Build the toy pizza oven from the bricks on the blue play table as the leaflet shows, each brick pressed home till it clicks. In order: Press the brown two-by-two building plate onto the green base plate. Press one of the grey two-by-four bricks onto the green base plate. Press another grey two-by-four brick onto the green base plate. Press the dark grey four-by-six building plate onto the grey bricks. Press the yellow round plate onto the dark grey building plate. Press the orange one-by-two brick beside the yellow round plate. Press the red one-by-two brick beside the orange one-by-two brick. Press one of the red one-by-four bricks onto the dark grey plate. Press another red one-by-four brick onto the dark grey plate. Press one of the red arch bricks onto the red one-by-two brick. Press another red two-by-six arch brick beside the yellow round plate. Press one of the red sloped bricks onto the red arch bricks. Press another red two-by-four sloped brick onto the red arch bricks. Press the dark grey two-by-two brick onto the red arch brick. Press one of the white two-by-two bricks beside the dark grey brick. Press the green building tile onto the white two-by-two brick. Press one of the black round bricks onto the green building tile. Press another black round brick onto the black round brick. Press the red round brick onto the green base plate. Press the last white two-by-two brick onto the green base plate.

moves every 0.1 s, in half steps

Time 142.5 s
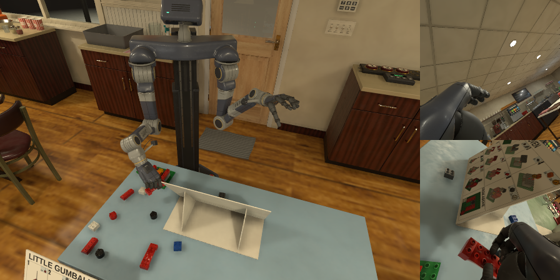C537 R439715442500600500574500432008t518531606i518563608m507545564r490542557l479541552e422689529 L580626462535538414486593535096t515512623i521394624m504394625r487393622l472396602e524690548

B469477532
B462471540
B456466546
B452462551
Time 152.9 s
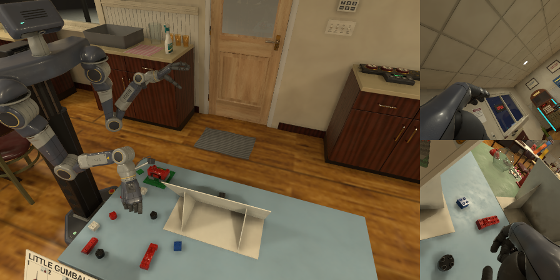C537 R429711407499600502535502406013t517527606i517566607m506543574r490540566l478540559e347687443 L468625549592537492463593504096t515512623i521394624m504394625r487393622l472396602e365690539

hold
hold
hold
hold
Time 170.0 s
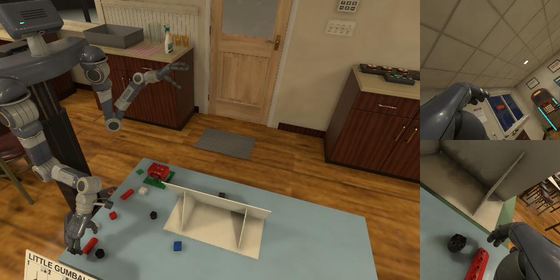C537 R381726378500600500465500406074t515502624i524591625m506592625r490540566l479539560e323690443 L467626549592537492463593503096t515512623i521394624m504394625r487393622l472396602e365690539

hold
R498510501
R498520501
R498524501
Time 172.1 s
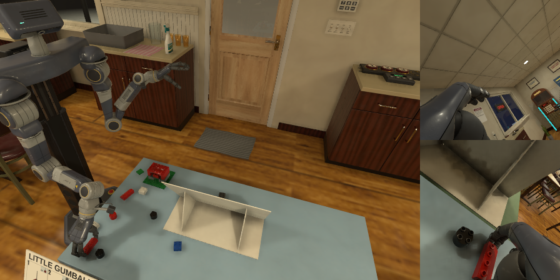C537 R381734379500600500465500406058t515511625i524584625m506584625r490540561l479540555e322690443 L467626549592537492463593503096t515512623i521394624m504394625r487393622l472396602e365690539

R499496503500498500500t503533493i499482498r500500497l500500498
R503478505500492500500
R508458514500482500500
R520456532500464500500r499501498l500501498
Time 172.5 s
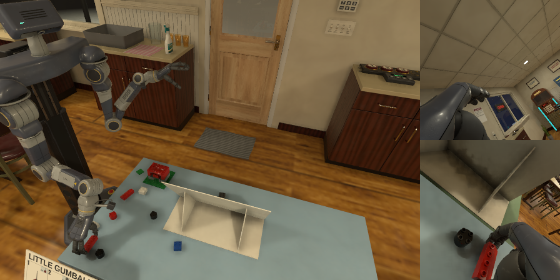C537 R382729380500600500472500404058t515511624i524583625m506584625r491540558l479540553e321690444 L468626549592537492463593503096t515512623i521394624m504394625r487393622l472396602e365690539

R529464550500450500500
R535474561499442498500
R539482563501440497500r500501499l500501499
R542486563502440499500
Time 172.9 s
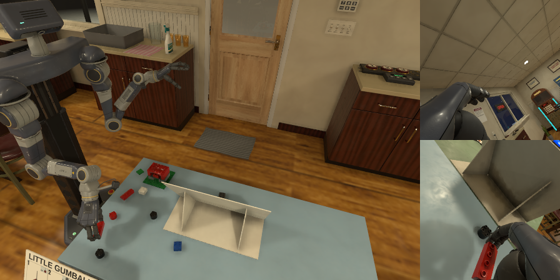C537 R389723391500600500508500400058t515511624i524583625m506584625r490541557l478541551e314689446 L467626549592537492463593503096t515512623i521394624m504394625r487393622l472396602e365690539

R542488563500440500500
R540490565500440500500r500502499
R540490565502440499500
R540488565501440497500
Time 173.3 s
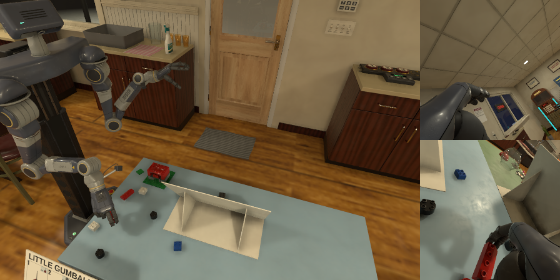C537 R400721406500600500557500418058t515511624i524583625m506584625r490543556l478542551e310689446 L468626549592537492463593503096t515512623i521394624m504394625r487393622l472396602e365690539

R540488565501440497500
R539488563502442499500
R541488562502442499500
R540488565500440500500
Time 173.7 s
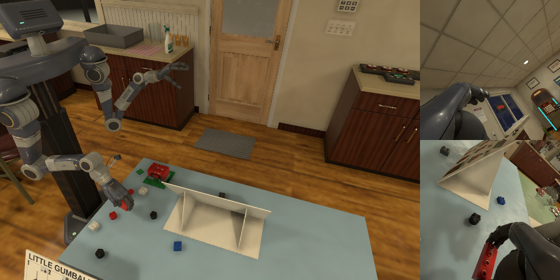C537 R409718421500600501587500451058t515511624i524583625m506584625r490543556l478542551e312689444 L467626549592537492463593503096t515512623i521394624m504394625r487393622l472396602e365690539

R540488565500440500500
R539488563502440499500
R539488563502440499500
R539488563502440499500
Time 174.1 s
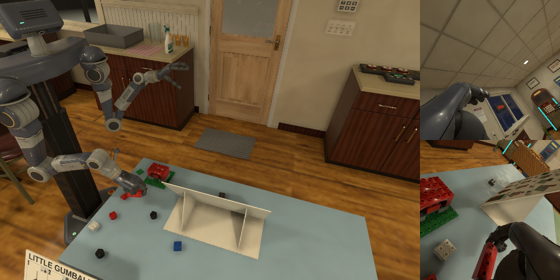C537 R419716435500600501600500495058t515511624i524583625m506584625r490543556l478542551e320690442 L468626549592537492463593503096t515512623i521394624m504394625r487393622l472396602e365690539

R540490565502440499500
R542488563502440499500
R541488562500440500500
R539488563500440500500
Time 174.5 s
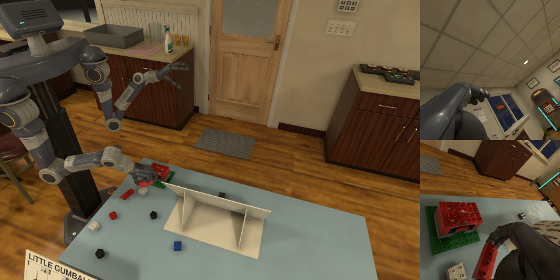C537 R428714449499600501591500540058t515511624i524583625m506584625r490543556l478542551e334690439 L468626549592537492463593503096t515512623i521394624m504394625r487393622l472396602e365690539

R539488563502440499500
R540488565502440499500e579480498
R539488563502442499500
R538490561502444499500t504533493m499484497
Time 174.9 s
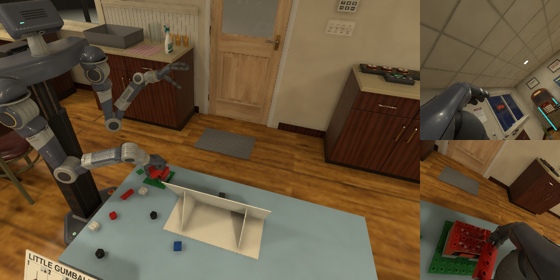C537 R437711463499600501564500577058t515511624i524583625m506584625r490543556l478542551e352685438 L468626549592538492463593503096t515512623i521394624m504394625r487393622l472396602e365690539

R534496554500450500500
R524508539500464500500
R512518523502476499500
R504514510502488499500
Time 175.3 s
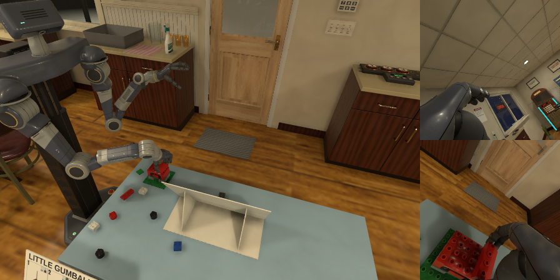C537 R443713473498600501538500592058t516511625i524584625m506584625r490543556l478542551e364680438 L468626550592538492463593503096t515512623i521394624m504394625r487393622l472396602e365690539

hold
hold
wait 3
R499498498
Rt501533493m500485497
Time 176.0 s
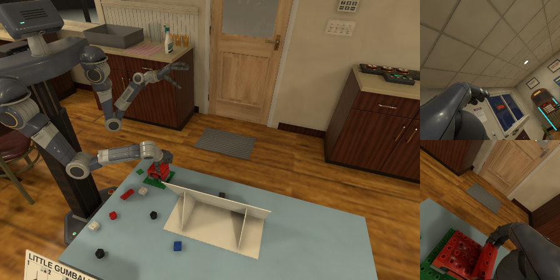C537 R444714473498600501537500593058t516511625i524584625m506584625r490543556l478542551e364679438 L468626549592538492463593503096t515512623i521394624m504394625r487393622l472396602e365690539

hold
hold
R498500501499498498500
R498502501496494498500
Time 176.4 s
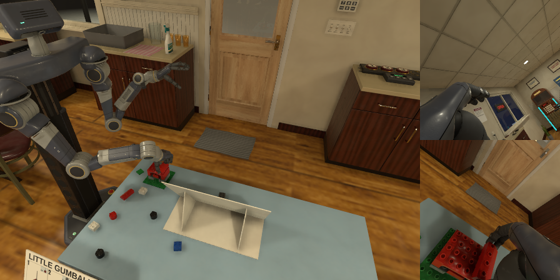C537 R444714473499600501537500593058t516511625i524583625m506584625r490543556l478542551e364679438 L468626549592537492463593503096t515512623i521394624m504394625r487393622l472396602e365690539

R498504501
R497506499
R497506499
R497504499
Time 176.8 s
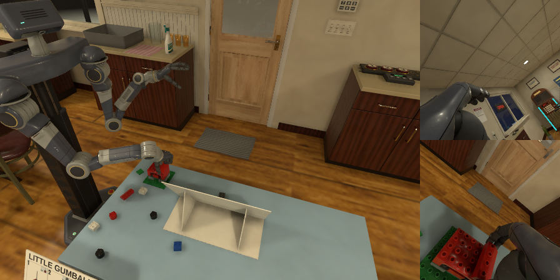C537 R444715473499600499535501594058t516511625i524583625m506584625r490543556l478542551e364679438 L468626549592537492463593503096t515512623i521394624m504394625r487393622l472396602e365690539

R497502499
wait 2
R497498499
R497498499500502500500
hold
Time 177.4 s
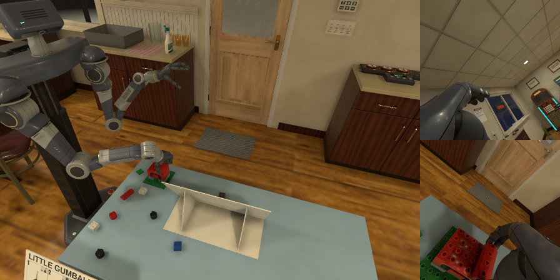C537 R444715473499600499535501594058t516511625i524583625m506584625r490543556l478542551e364679438 L468626549592538492463593503096t515512623i521394624m504394625r487393622l472396602e365690539

R497500499
hold
hold
R497504499
R497508499
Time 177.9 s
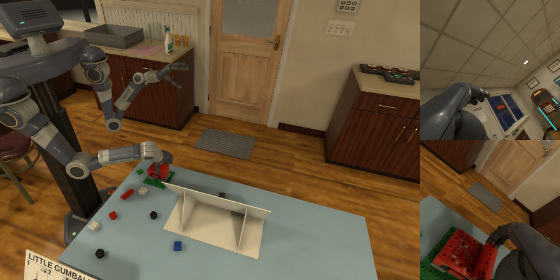C537 R444715473499600499536501593058t516511625i524583625m506584625r490543556l478542551e364680439 L468626549592537492463593503096t515512623i521394624m504394625r487393622l472396602e365690539

R497510499
R497514499
hold
hold
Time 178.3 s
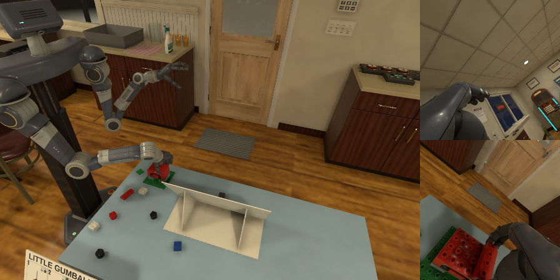C537 R444716473500600500536500593058t516511624i524583625m506583625r490543556l478542551e364680438 L467626549592537492463593503096t515512623i521394624m504394625r487393622l472396602e365690539

R497506499t500526496i499487499m500489498
R497500499t500509500i500496500m500496500
R497500499t500499500i500501500m500501500
R497496499t500498500i500502500m500502500
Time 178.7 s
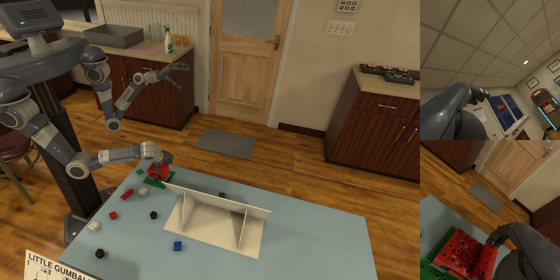C537 R444715473499600499536501593061t516509625i524585625m506585625r490543556l478542551e364680439 L468626549592538492463593503096t515512623i521394624m504394625r487393622l472396602e365690539

R497480499t500497500i500503500m500503500
R500462504t500496500i500504500m500504500
R509464525501500497500t500493500i500506500m500506500r500498504l500499504
R516478544t500496500i500503500m500503500l500499503
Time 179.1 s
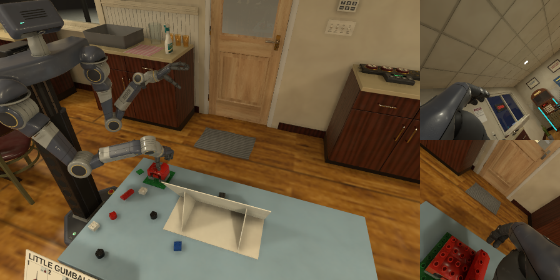C537 R445709477500600499536500593072t516503625i524590625m506590625r490542558l478541552e366678439 L467626549592537492463593503096t515512623i521394624m504394625r487393622l472396602e365690539

R517494546r500498507l501498506
R514502538502500499500t499501500r500500504l500499503
R505506520r500500504
R500504504r500500502l500500502
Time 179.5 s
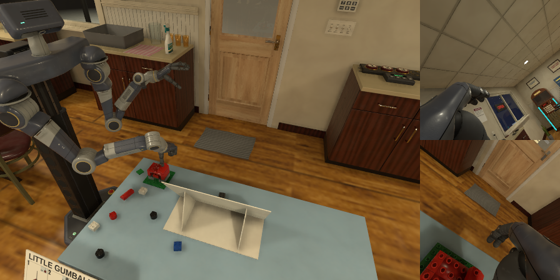C537 R448710483500600500536500593072t515503625i524590625m506590625r490541563l478539556e369676442 L468626550592538492463593503096t515512623i521394624m504394625r487393622l472396602e365690539

R497508499r500500502
R497512499r500500502
R497512499l501500502
R497516499r500499501
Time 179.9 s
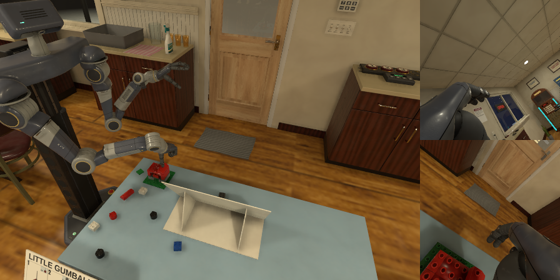C537 R448711484501600500536500593073t515502624i524590625m506590625r490541565l479539559e369676442 L467626550592537492463593503096t515512623i521394624m504394625r487393622l472396602e365690539

R496522498r500499501
R495526496t500503500
R497530495
R495534496t500505500
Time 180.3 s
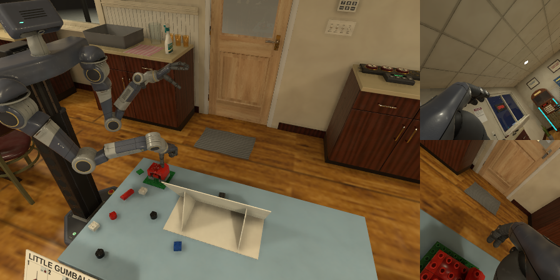C537 R449712484500600498536501593075t516501624i524590625m506590625r490540566l479539560e369676442 L467626550592537492463593503096t515512623i521394624m504394625r487393622l472396602e365690539

R494538494
R492540495t499506501
R492540495t499507501
hold
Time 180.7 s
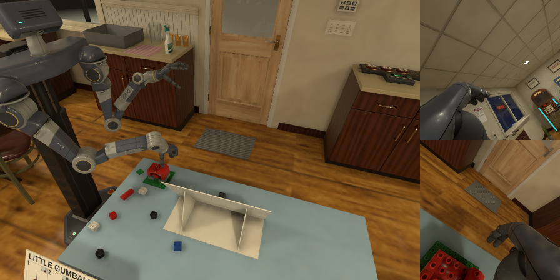C537 R449712484500600497536503593075t516500624i524590625m506590625r490540566l479539560e370675442 L467625550592537492463593503096t515512623i521394624m504394625r487393622l472396602e365690539

Rt499509501
hold
R491534494t498510501
R491512494t498511501
R490484492t498511501
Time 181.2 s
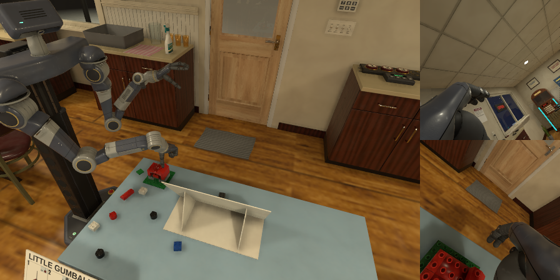C537 R448713484500600496536504593074t515501624i524590625m506590625r490540566l479539560e370675442 L467626550592537492463593503096t515512623i521394624m504394625r487393622l472396602e365690539

R485468488t499510501
R473460479506504499500t500499500i500502500m500502500
R447474460503508498500t501493500
R428492441502510499500t501491499
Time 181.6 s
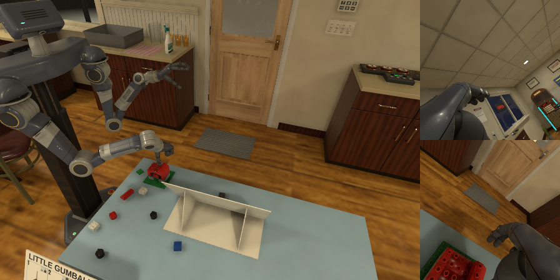C537 R442706479500600500539500592069t514508625i524592625m506592625r490540566l479539560e364679440 L468626550592537492463593503096t515512623i521394624m504394625r487393622l472396602e365690539

R418510433500512500500
R417520431500512500500
R418526433501512502500
R421532434499512503500
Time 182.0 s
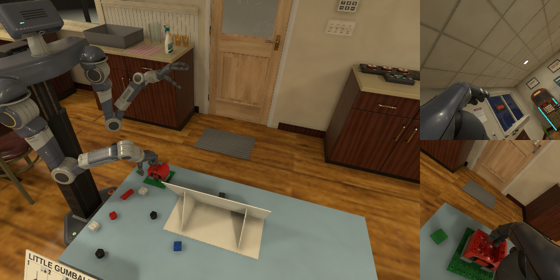C537 R425710464501600501547499588075t515502624i524592625m506592625r490540566l479539560e345688438 L468626549592538492463593503096t515512623i521394624m504394625r487393622l472396602e365690539

R421538434498512501500
R422542435498512501500
R428544441498512501500
R438544449500510500500
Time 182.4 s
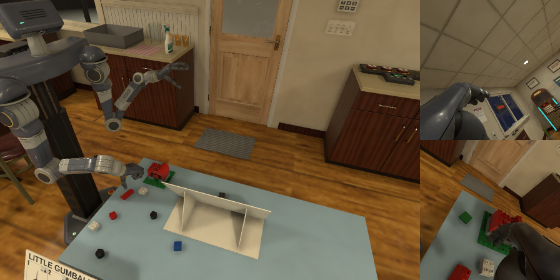C537 R408719450501600500555500583075t515502624i524592625m506592625r490540566l479539560e325690441 L467626549592537492463593503096t515512623i521394624m504394625r487393622l472396602e365690539

R457540465500506500500
R477534481498504501500
R489520493
hold
